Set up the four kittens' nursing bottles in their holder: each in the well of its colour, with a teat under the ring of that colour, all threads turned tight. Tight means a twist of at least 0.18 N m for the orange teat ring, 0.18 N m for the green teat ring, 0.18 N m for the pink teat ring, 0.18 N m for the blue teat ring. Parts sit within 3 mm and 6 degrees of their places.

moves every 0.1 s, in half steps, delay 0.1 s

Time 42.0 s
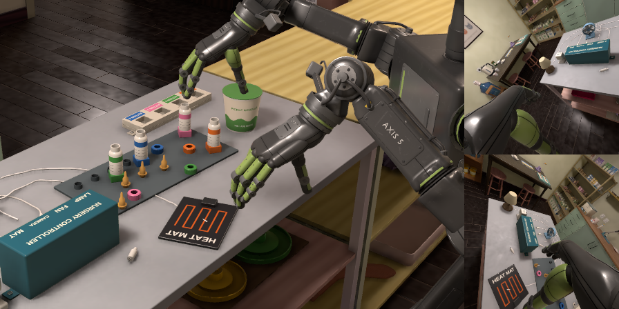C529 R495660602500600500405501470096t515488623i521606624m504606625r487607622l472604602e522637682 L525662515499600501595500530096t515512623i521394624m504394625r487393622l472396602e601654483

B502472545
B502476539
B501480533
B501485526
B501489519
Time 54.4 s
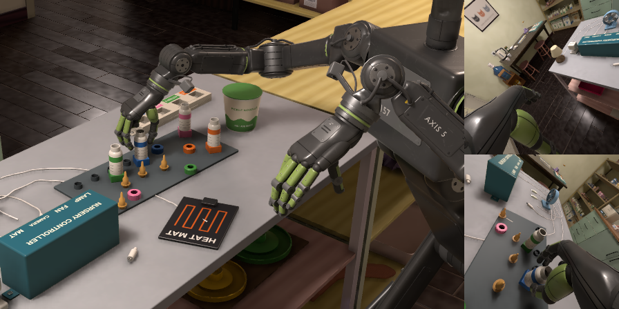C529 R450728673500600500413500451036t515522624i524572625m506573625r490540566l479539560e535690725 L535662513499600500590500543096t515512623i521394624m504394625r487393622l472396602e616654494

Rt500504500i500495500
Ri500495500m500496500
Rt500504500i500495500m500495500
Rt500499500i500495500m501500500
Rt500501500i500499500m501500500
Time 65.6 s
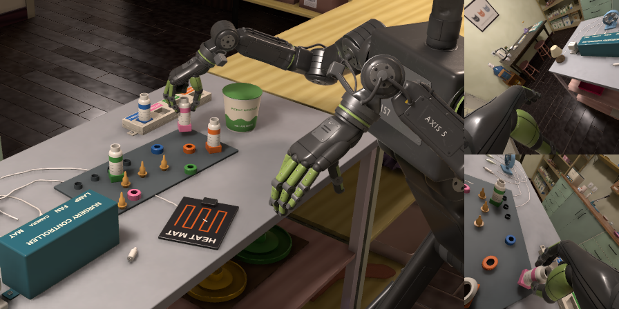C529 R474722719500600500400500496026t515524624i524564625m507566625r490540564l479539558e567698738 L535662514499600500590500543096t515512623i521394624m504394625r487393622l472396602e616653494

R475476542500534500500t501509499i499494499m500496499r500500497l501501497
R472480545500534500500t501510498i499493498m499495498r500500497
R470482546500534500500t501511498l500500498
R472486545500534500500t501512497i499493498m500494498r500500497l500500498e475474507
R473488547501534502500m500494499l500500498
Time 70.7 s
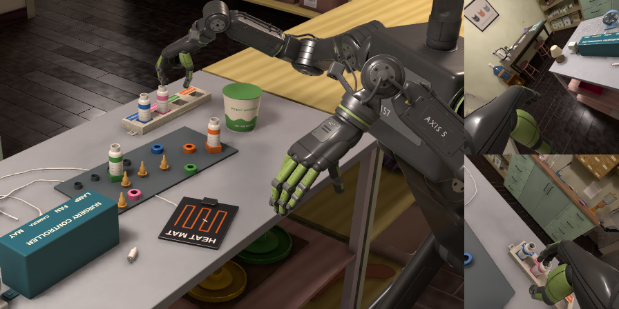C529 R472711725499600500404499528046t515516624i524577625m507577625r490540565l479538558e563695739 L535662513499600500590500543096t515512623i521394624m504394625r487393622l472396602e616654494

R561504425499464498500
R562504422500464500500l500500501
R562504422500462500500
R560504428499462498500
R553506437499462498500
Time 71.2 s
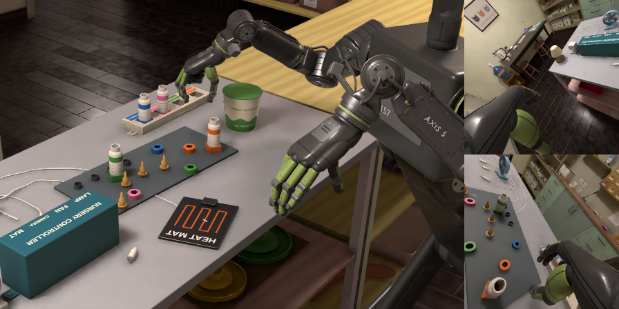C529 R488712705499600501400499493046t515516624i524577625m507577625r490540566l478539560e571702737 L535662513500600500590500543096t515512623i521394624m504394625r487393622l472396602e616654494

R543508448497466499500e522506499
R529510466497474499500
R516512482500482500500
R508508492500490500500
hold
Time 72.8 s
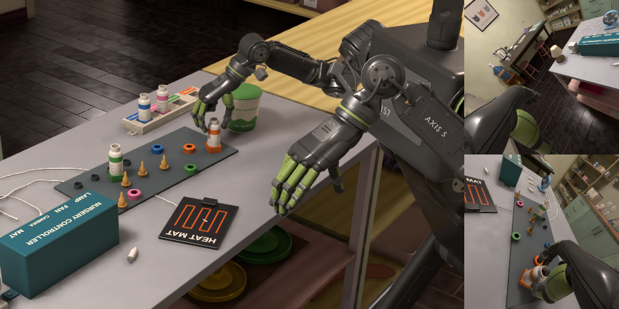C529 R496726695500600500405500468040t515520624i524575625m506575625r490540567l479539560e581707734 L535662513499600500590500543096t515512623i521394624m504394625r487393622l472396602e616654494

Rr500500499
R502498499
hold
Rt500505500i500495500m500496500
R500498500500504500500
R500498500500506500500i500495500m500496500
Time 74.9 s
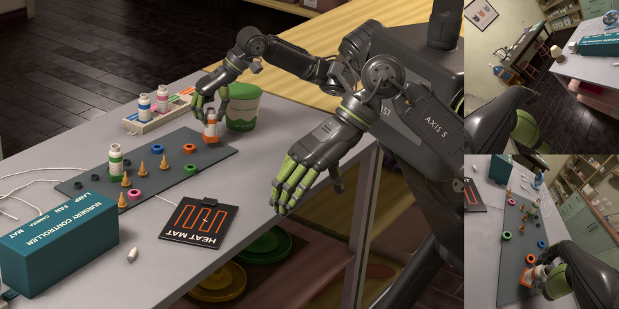C529 R491720705500600500402500482024t515527624i524565625m506567625r490540558l479540553e577705735 L535662513499600500590500543096t515512623i521394624m504394625r487393622l472396602e616654494

R458484584500534500500
R457488587500534500500t502518495r500501499l500501498
R460488588501532502500
R467490589501532502500
R477488591501534502500r499501499
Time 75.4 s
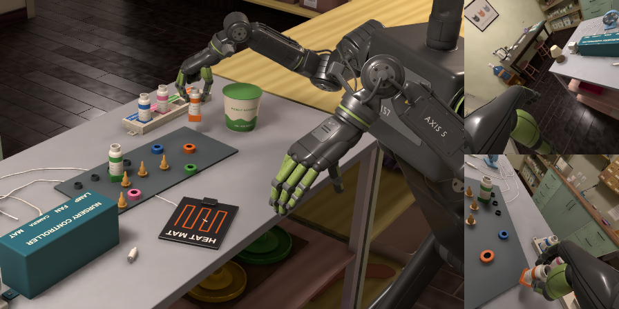C529 R480717730500600499401500513024t515527624i524565625m506567625r490542557l478541551e571702737 L535662514499600500590500543096t515512623i521394624m504394625r487393622l472396602e616654494

R487488593500534500500
R494488595502532499500e493484510
R503490595503532501500e500484509
R510490596501534502500
R512492595500534500500
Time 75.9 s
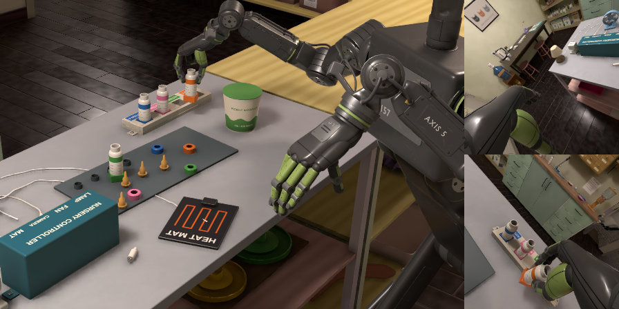C529 R479715756500600499410500543024t515527624i524565625m506567625r490542556l478542551e570698738 L535662514499600500590500543096t515512623i521394624m504394625r487393622l472396602e616653494

R512496591502532499500
R513504579502532499500
R510514563501532502500
R507520536503524501500
R504520514502516499500
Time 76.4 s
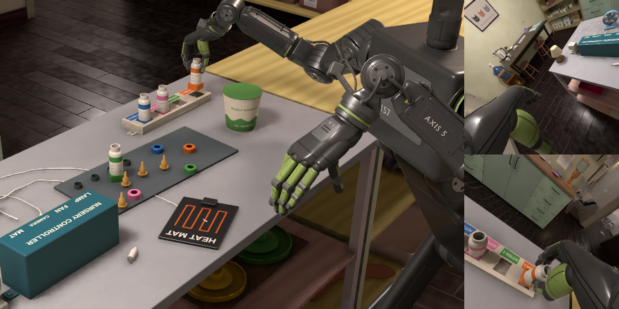C529 R481719773500600500424500565024t515527624i524565625m506567625r490542556l478542551e568697739 L535662514499600500590500543096t515512623i521394624m504394625r487393622l472396602e616654494

hold
hold
hold
R504502498
R504506498502502499500
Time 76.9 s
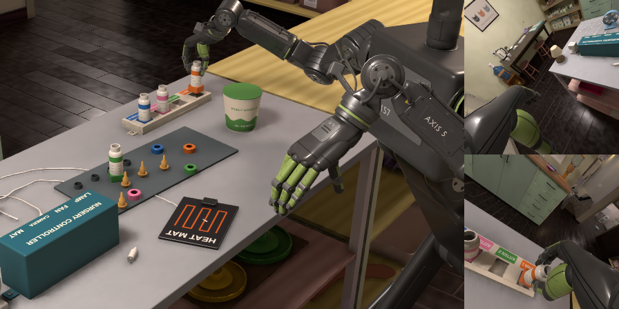C529 R481720773500600500426500567024t515527624i524565625m506567625r490542556l478542551e568698738 L535662514499600500590500543096t515512623i521394624m504394625r487393622l472396602e616654494

R504506498
R503506497502500499500
R503508497
R504508498
R502508499t503518495i498492498r500501499
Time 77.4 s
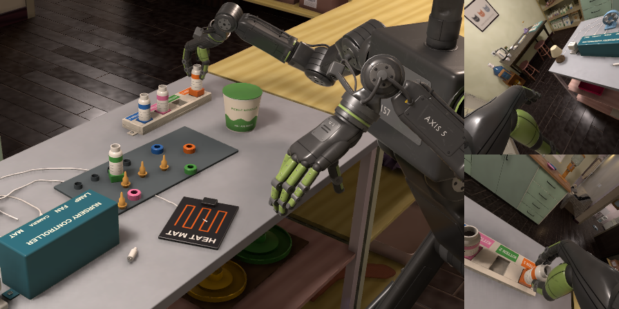C529 R482723773501600501426500567024t515527624i524565625m506567625r490542556l478542551e569699738 L535662514499600500590500543096t515512623i521394624m504394625r487393622l472396602e616654494

R502508499
R502508499
R502508499
R502508499
R504508498
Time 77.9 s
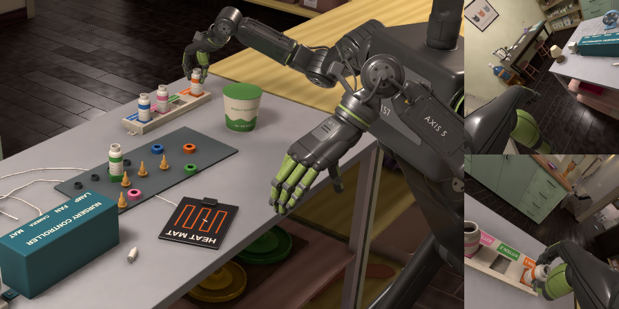C529 R481726773501600501426500567024t516527624i523566625m506567625r490543556l478542551e569700737 L535662514499600500590500543096t515512623i521394624m504394625r487393622l472396602e616654494

R504508498
R504510498
R502498499500500500500
hold
hold
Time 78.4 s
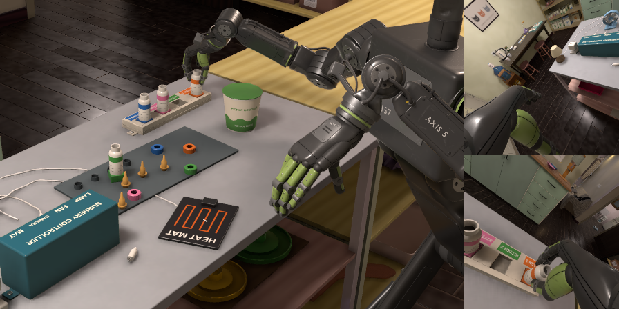C529 R481727773501600502426499567024t516527624i523566625m506567625r490543556l478542551e569700737 L535662514499600500590500543096t515512623i521394624m504394625r487393622l472396602e616654494

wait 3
R502498499t500515496i499492498m499492497
R502496499t500506499i500497499m500497499
R502494499t500499500i500501500m500501500
R502490499t500497500i500503500m501503500
R502476499498500501500t500496500i500505500m500505500
R502460495496498502500t500491500i500510500m500510500r500499504l500499503
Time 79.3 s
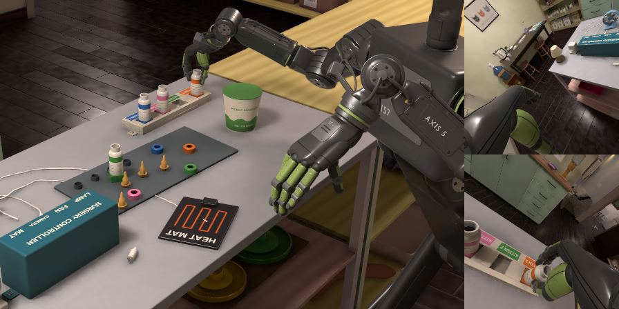C529 R481725773501600501426500567029t516524625i524568625m507569625r490543556l478542551e569700737 L535662514499600500590500543096t515512623i521394624m504394625r487393622l472396602e616654494

R496442482498490501500t500493500m500507500
R490430463500482500500t499495500i500505500r500498507l501498506
R481442436500478500500
R472462416500478500500r500500504l500500503
R467482405500478500500r500500502l500500502
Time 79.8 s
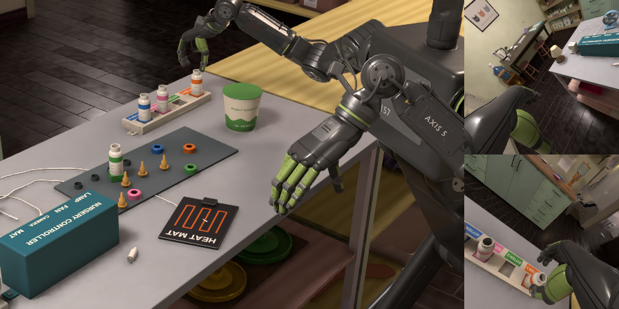C529 R478712763500600500418500557045t515517625i524577626m507577625r490541563l479539557e565695739 L535662514499600500590500543096t515512623i521394624m504394625r487393622l472396602e616654494

R466494403500478500500r500500502l500500502e483488501
R468500403500478500500e481486502
R468498403498478501500r500500502e478486501
R468498403498478501500r500499501l501500501
R466498403499478503500
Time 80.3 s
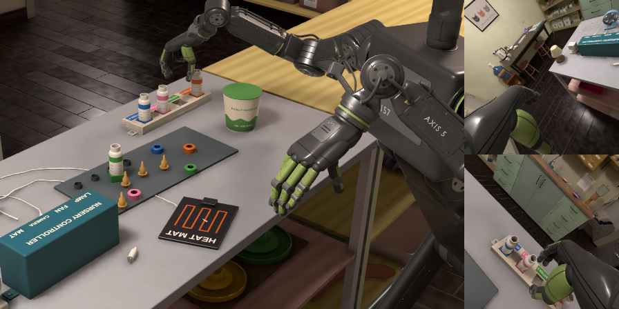C529 R467711734501600500407501536045t515516625i524577626m507577625r490541566l478539559e558691739 L535662514499600500590500543096t515512623i521394624m504394625r487393622l472396602e616654494

R467498405501478502500
R468498403500478500500
R468498403498478501500
R468498403498478501500
R468498407498478501500
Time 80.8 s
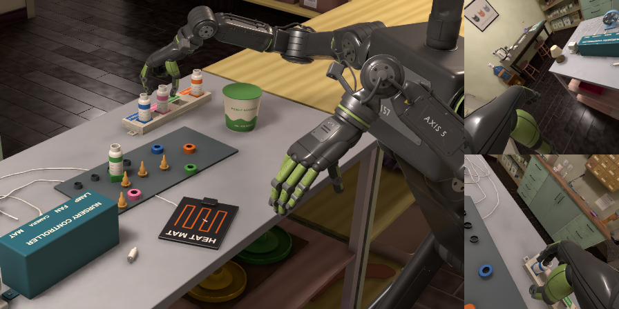C529 R458712710501600501402500518045t515516625i524577626m507577625r490540566l479539560e547681738 L535662514500600500590500543096t515512623i521394624m504394625r487393622l472396602e616654494

R468500412498480501500
R467500410498480501500
R466498403499478503500
R467498401499476503500
R467498401500476500500
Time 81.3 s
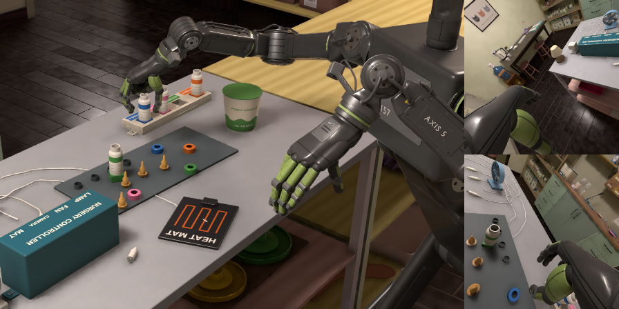C529 R449712684500600500400500498045t515516625i524577625m507577625r490540566l479539560e532686725 L535662514499600500590500543096t515512623i521394624m504394625r487393622l472396602e616653494

R468498403500478500500
R467500405499478503500
R471502414499478503500
R477504429501480502500
R485508452500484500500
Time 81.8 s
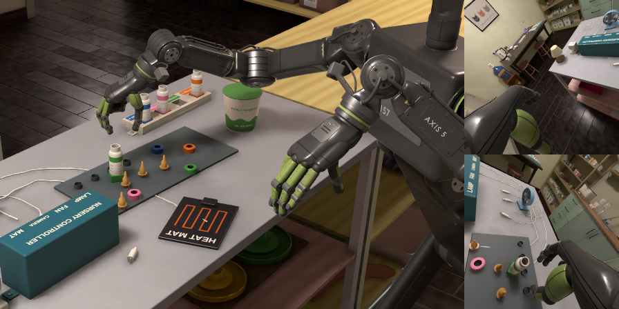C529 R440713659500600500403500477045t515516625i524577626m507577625r490540566l479539560e520691706 L535662513499600500590500543096t515512623i521394624m504394625r487393622l472396602e616653494

R492510471498488501500
R497506488
R501502497
hold
hold
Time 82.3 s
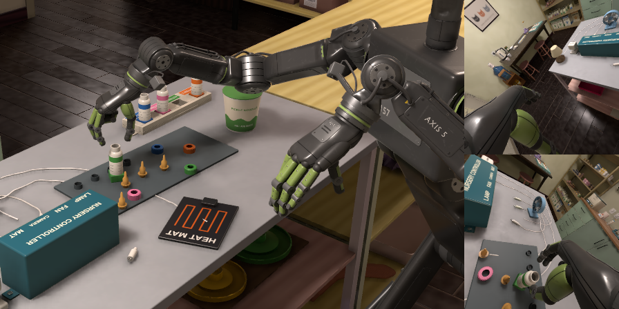C529 R438715653500600500405500470045t515516625i524577626m507577625r490540566l479539560e519691703 L535662513499600500590500543096t515512623i521394624m504394625r487393622l472396602e616653494

R503512501t500501500
R503528503t500506499i500497499m500497499
R504542505t500501500i500499500m500499500
R503548503t500507499i500496500m500497500r500500499l500500499
R503538501t500499500i500500501m500500501r500501500l500499500
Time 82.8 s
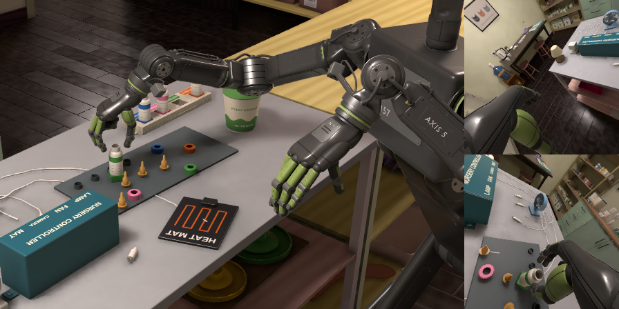C529 R438723654500600500405500470041t515519624i524575625m507575625r490540566l479539560e521695704 L535662513499600501590500543096t515512623i521394624m504394625r487393622l472396602e616653494

R503522501
R503508501m500501500r500500501l500500501
hold
hold
hold
hold
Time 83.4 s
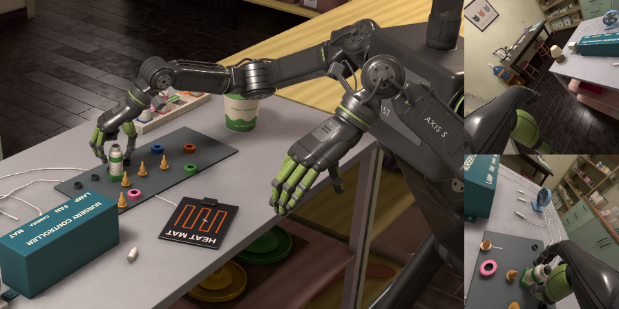C529 R438727654500600500405500470041t515519624i524575626m507575625r490540566l478539560e522696704 L535662513499600500590500543096t515512623i521394624m504394625r487393622l472396602e616653494

hold
R501496502
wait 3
R503498501500502500500t500505500i500493499m500495500
R503498501500506500500
Ri500493499m500495500
Rt500504500i500495500m500495500
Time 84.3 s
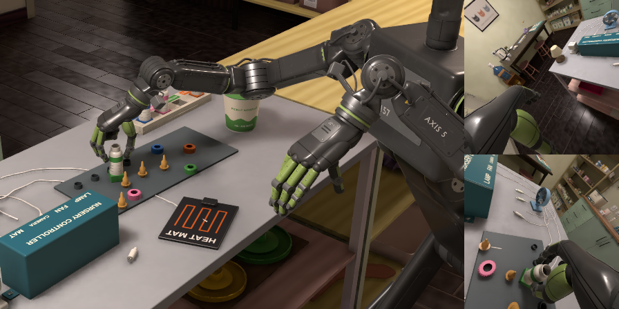C529 R438727654500600500404500472032t515523624i524569625m507571625r490540566l478539560e522696704 L535662513499600500590500543096t515512623i521394624m504394625r487393622l472396602e616653494

Rm500495500
Rt500500501i500501500m500495500
Rt500501500i500499500m500499500
Rt501508498i499497499m500498498r500500499l500500499
Rt501515497i499493499m499495498r500500497l501500497
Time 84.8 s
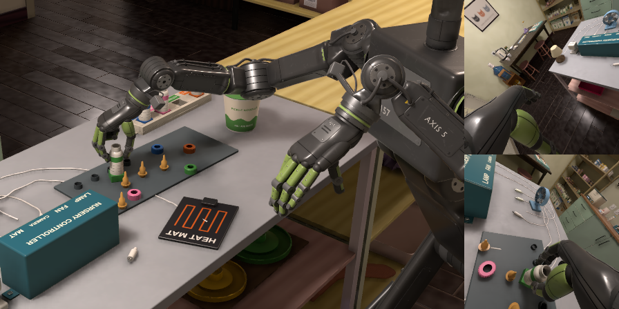C529 R438727654500600500404500472027t515524625i524566625m507567625r490540566l478539560e522696704 L535662513499600500590500543096t515512623i521394624m504394625r487393622l472396602e616653494

R503496501t501512497
R504480505500498500500t501512497m500494498r500500497l501501497
R506462513500496500500i499493498m500493498r500500497l501500497
R513454538500504500500r500500497
R523456566500516500500t501512497r500500497l500500498
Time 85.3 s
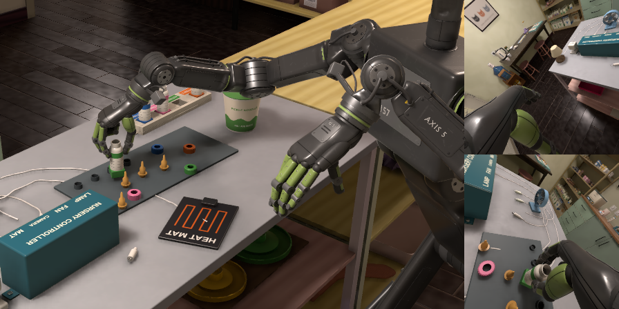C529 R439721658500600500404500473025t515526624i524565625m506567625r490540561l479539555e522693707 L535662513499600501590500543096t515512623i521394624m504394625r487393622l472396602e616653494

R530462587500522500500t501513497r500500497l500500498
R531468596500522500500i499493498l500500498
R532470597500520500500t501514497r500501497l500501498
R532470597500520500500
R532470597500522500500t501515496l500501499
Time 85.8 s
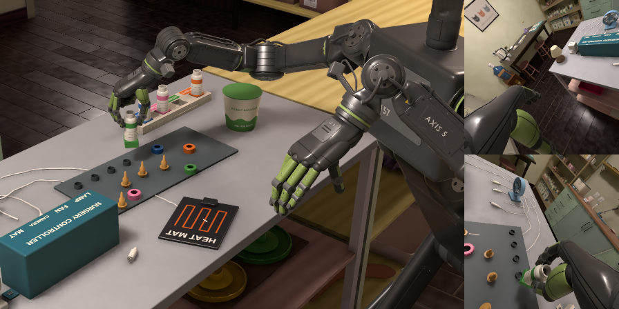C529 R447713683500600500400500492025t515526624i524565625m506566625r490541557l479540552e532686725 L535662514499600500590500543096t515512623i521394624m504394625r487393622l472396602e616653494

R532470597499522498500r499501499l500501499
R533470595499522498500m500493497
R531470591500520500500t501516496i499492498r500501499l500501499e545468542
R531470591500520500500m500492497r500502499e539500524
R533472595502522499500e536524512
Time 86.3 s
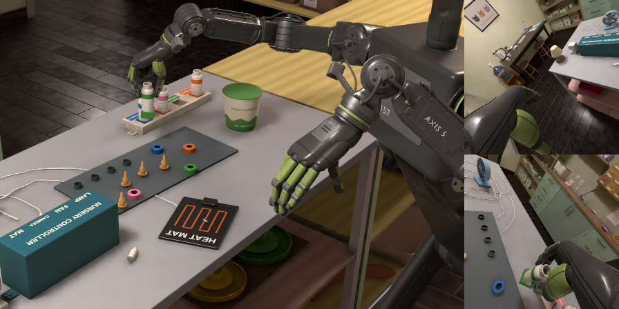C529 R455705709500600499401500513025t515526624i524565625m506567625r490542556l478542551e545678738 L535662514499600501590500543096t515512623i521394624m504394625r487393622l472396602e616654494

R534470597502522499500
R535472598501522497500
R533474599501522497500
R533472599502522499500
R535472598500522500500
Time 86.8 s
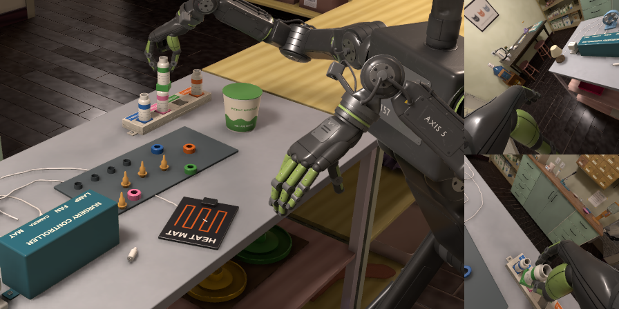C529 R463697736500600500405500533025t515526624i524565625m507567625r490543556l478542551e552684739 L535662514499600500590500543096t515512623i521394624m504394625r487393622l472396602e616653494

R534476597500522500500
R531494591502522499500
R527520582501522497500
R518558551501522497500
R508586518502522499500e525542491
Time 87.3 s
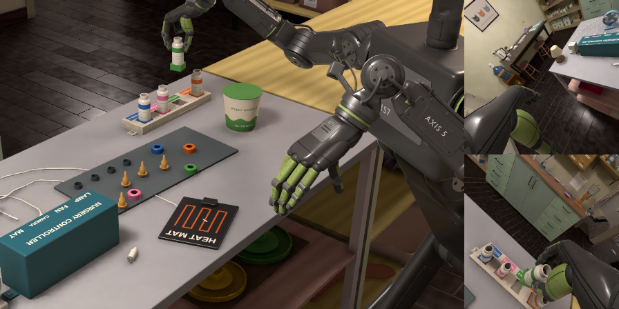C529 R469697757500600499413500550025t515526624i524565625m507567625r490543556l478542551e556689739 L535662514499600500590500543096t515512623i521394624m504394625r487393622l472396602e616653494

R503590501500522500500e524540489
R504578498500522500500
R503556497501516502500
R503538497500510500500
R502516499500506500500
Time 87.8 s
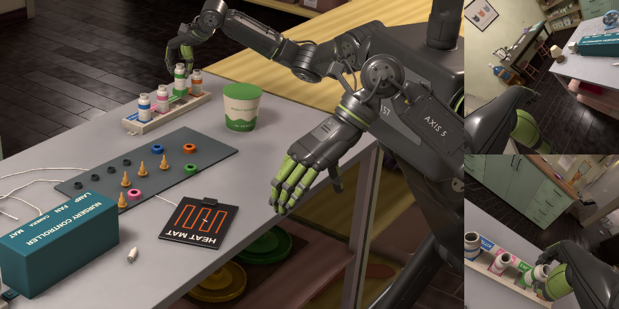C529 R470718758500600500423500564025t515526624i524565625m507567625r490543556l478542551e560698736 L535662514499600500590500543096t515512623i521394624m504394625r487393622l472396602e616654494

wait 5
R504496498
hold
hold
Rt502517496
R504500498498502501500
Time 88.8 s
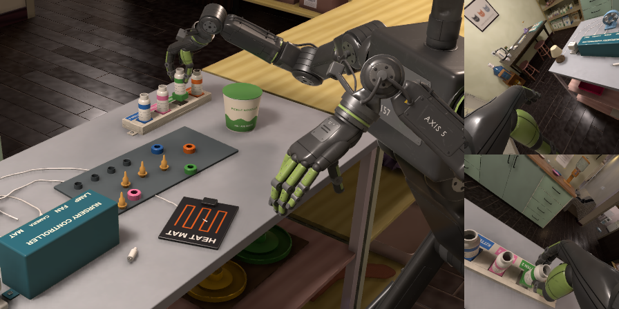C529 R470720758500600500424500565025t515526624i524565625m507567625r490543556l478542551e560698736 L535662514499600500590500543096t515512623i521394624m504394625r487393622l472396602e616654494

R503502497497504503500
R503506497499504503500
R504508498
R504508498
R502508499
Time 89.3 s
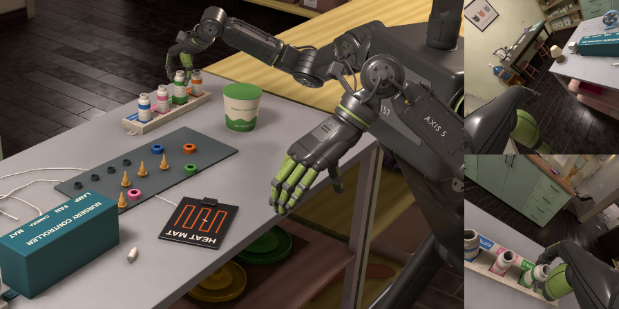C529 R470722758499600499426500567025t515526624i524565625m507567625r490543556l478542551e560699735 L535662514499600500590500543096t515512623i521394624m504394625r487393622l472396602e616654494

R502508499
R502508499
R504508498
R504508498
R504508498
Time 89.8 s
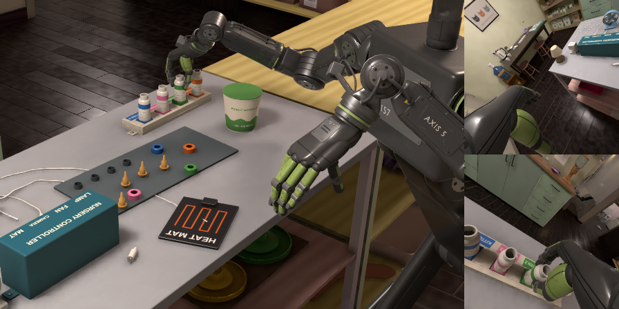C529 R470726758499600499426500567025t515526624i524565625m507567625r490543556l478542551e561701734 L535662514499600500590500543096t515512623i521394624m504394625r487393622l472396602e616654494

R502508499
R502508499
R502508499
R504510498
R502496499
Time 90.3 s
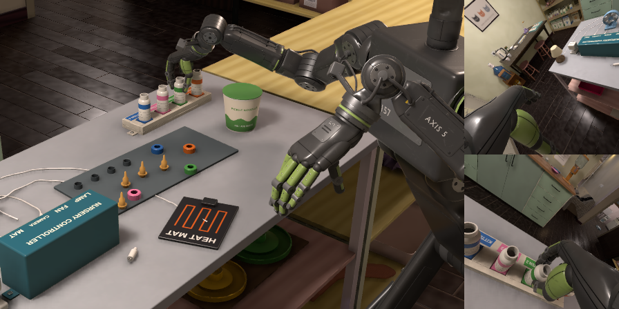C529 R470727758498600499426499567025t515526624i524565625m507567625r490543556l478542551e561701734 L535662513499600501590500543096t515512623i521394624m504394625r487393622l472396602e616654494

hold
hold
hold
R504498498
hold
Rt501508498i499496499m500496499
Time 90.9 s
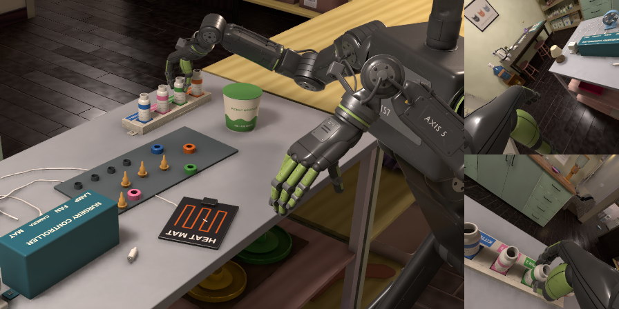C529 R470726758499600499426500567025t515526624i524565625m507567625r490543556l478542551e561701734 L535662514499600500590500543096t515512623i521394624m504394625r487393622l472396602e616654494

R504496498t500499500i500499500m500499500
Rt500498500i500502500m500502500
R503494501t500496500i500504500m500504500
R502484499t500493500i500510500m500509500r500499502l500499501
R502466499502500499500r500497503l501497503
R501444493504494498500t500497500i500505500m500504500r500499505l500499504
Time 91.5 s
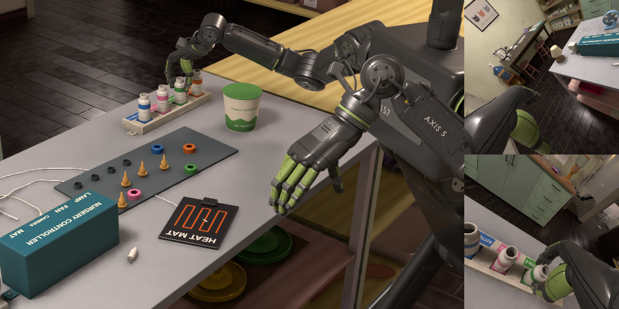C529 R470723758499600499426500567041t515519624i524574626m507575625r490542558l478540552e560700735 L535662514499600500590500543096t515512623i521394624m504394625r487393622l472396602e616654494

R501424482504484498500r500499503l500499503
R501424458502476499500r500500502l500501504
R502444429500472500500r500501504l501499504
R501474408500472500500r500501504l501499504
R499500398500474500500e499504498
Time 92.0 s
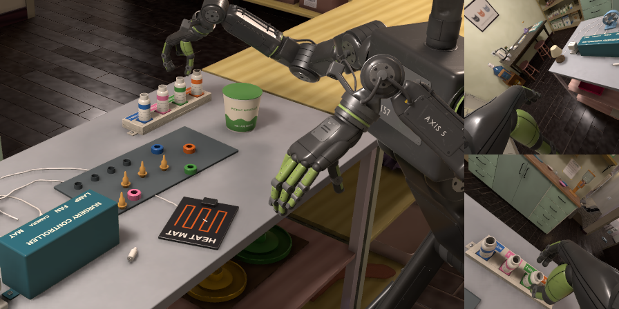C529 R469709744500600501413500550042t515518624i524575626m507575625r490542563l479539558e558696736 L535662514499600500590500543096t515512623i521394624m504394625r487393622l472396602e616654494

R498514396498474501500r500500502
R499520398498472501500r500499501
R499522398500474500500
R499522398499474498500r500499501
R499522398498472501500
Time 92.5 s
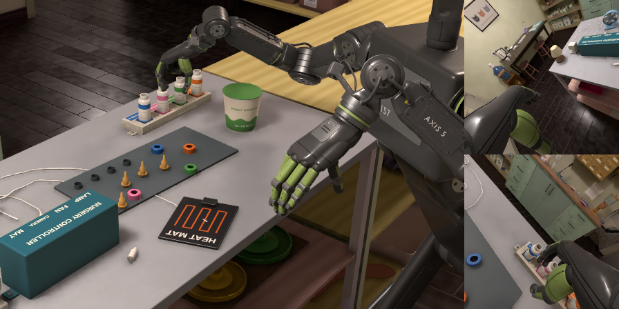C529 R468714718500600501404500530042t515518624i524575626m507575625r490541565l479539559e556698734 L535662514499600500590500543096t515512623i521394624m504394625r487393622l472396602e616654494

R499522398498472501500
R500522397500474500500
R499520398500474500500
R497520399498474501500
R497522399498474501500
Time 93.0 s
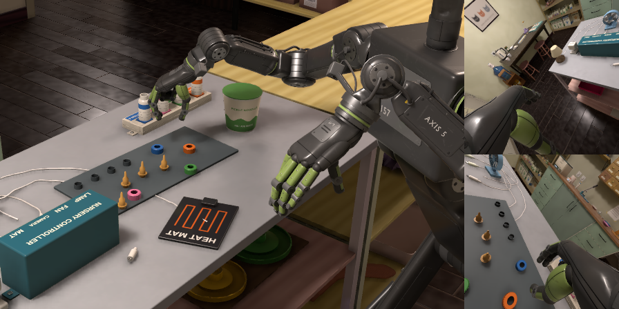C529 R467721690500600501400500504042t515518624i524575626m507575625r490540566l479539559e549699730 L535662513499600500590500543096t515512623i521394624m504394625r487393622l472396602e616654494

R500522406498474501500
R499522419500472500500
R500520441500476500500
R501518462498484501500
R502512479498490501500
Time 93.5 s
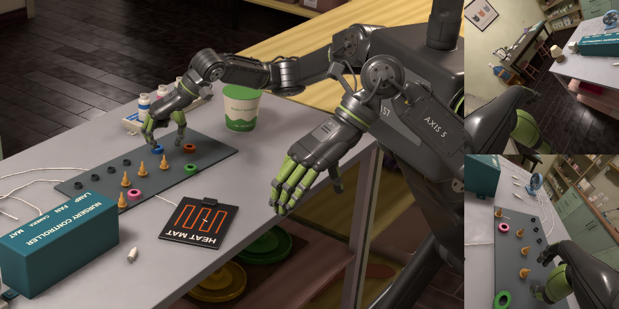C529 R466728668500600500402500480042t515518624i524575626m507575625r490540566l479539559e543703723 L535662513499600500590500543096t515512623i521394624m504394625r487393622l472396602e616654494

hold
R501500502
hold
hold
hold
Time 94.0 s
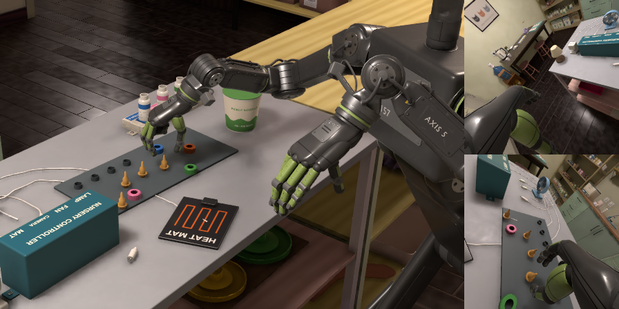C529 R466729667500600500402500478042t515518624i524575626m507575625r490540566l479539559e543703722 L535662513499600500590500543096t515512623i521394624m504394625r487393622l472396602e616654494

hold
hold
R501498502
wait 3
R502510499t500505500i500495500m500495500
R502524499
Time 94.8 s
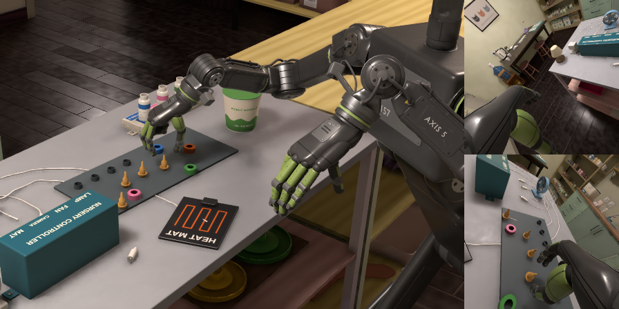C529 R466731667500600500402500478037t515520624i524573626m507573625r490540566l479539559e543704722 L535662513499600500590500543096t515512623i521394624m504394625r487393622l472396602e616654494

R504536498t500505500i500495500m500495500
R504540498t500504500i500495500m500495500
R502532499t500504500i500496500
R503518501i500498500m500498500
R503506501t501509498i499496499m500496499r500500498l500501499
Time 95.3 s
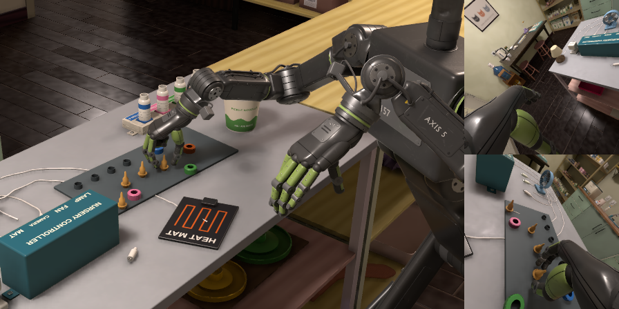C529 R466739667500600500402500478026t515526624i524567626m507567625r490540566l479539559e546707722 L535662513499600500590500543096t515512623i521394624m504394625r487393622l472396602e616654494

Rt500503499i500498499m500498499r500499500l500501500
Rt500499500i501500500m499500500r500500501l500500501
Rt500497501i501502501m500501501r500500501
Rt500502501i500497501m500496501
R502498499500504500500i500495500
R502498499500506500500t500505500i500494500m500494500
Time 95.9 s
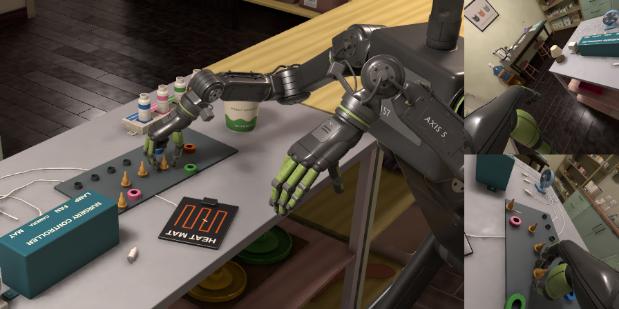C529 R466739667500600500402500479020t515529624i524565626m506564626r490540566l478539560e546707721 L535662513499600500590500543096t515512623i521394624m504394625r487393622l472396602e616654494

Rt500505500i500494500m500494500
Rt500505500i500494500m500497500
R503498501t500499500i500494500m500500499
Ri500493500
Rt500503499i499495499m500497499
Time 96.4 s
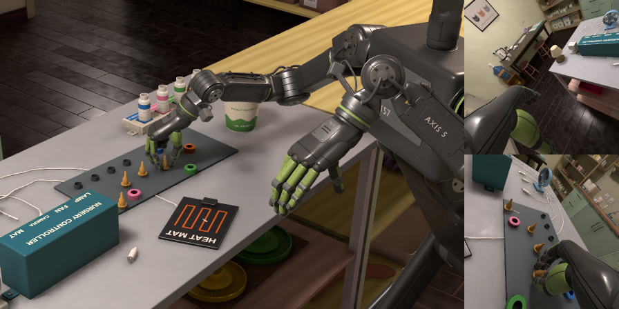C529 R466739667500600500402500481012t515531625i525556626m506560625r490540566l478539560e546707721 L535662513499600500590500543096t515512623i521394624m504394625r487393622l472396602e616654494

Rt500509498m500495499r500500499l500500499
Rt501511498i498497498m500495499r500500497l501500497
Rt501512497i499497498m500495498
Rt501512497i499496498m499494497r500500497
R503498501t501512497i499495498m499492497r500500497l501500497
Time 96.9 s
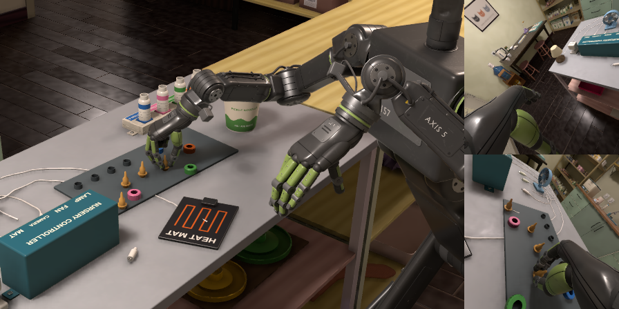C529 R466738667500600500402500481007t515534624i524554625m507559626r490540563l479539557e546707721 L535662513499600500590500543096t515512623i521394624m504394625r487393622l472396602e616654494

R503484507500498500500t501512496
R504466520500496500500r500500497
R507456545500502500500i499494498r500500497l500500498
R511456569498512501500
R516460587498516501500t502510497m500492496r500501497l500501498
